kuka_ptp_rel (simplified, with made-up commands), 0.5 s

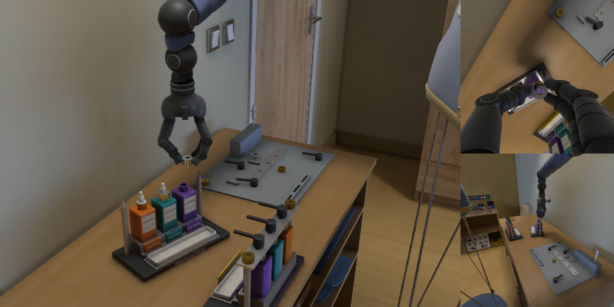R joints 90 37 -106 100 -76 -3 -33, 753 -206 215, -2 -1 -100, -99 -10 2, 21, tips 0 -21 176, 15 22 178, -15 23 178. Torso joints 880. Base. Camera 705 1090 841, -5 -90 -43, -100 5 1

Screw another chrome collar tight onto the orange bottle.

PTP_REL {A1 -0.63, A2 -11.47, A3 1.24, A4 -14.71, A5 -0.71, A6 3.25, A7 -3.59}
GRIP(5.8)
SET_thumb({thumb_x 0.0, thumb_y -1.0, thumb_z 1.2})
SET_middle({middle_x 0.0, middle_y -1.2, middle_z -0.1})
